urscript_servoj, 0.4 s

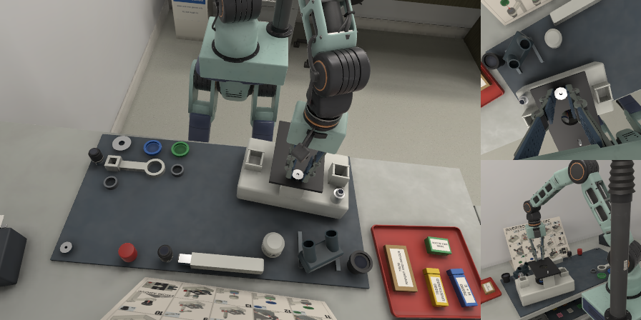R joints -23 24 -1 100 0 57 33, 481 187 184, 0 0 -100, -18 -98 0, 24. Torso joints 357. Base. Camera 862 57 767, -56 -1 -83, -9 99 5
servoj([-0.4036, 0.4143, -0.0107, 1.7372, 0.0001, 0.9873, 0.5756])
rq_move(210)
set_torso([0.357])
set_base([0.000, 0.000, 0.0000])

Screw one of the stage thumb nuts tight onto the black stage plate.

servoj([-0.5459, 0.4245, -0.1893, 1.7308, 0.0869, 0.9963, 1.4164])
rq_move(221)
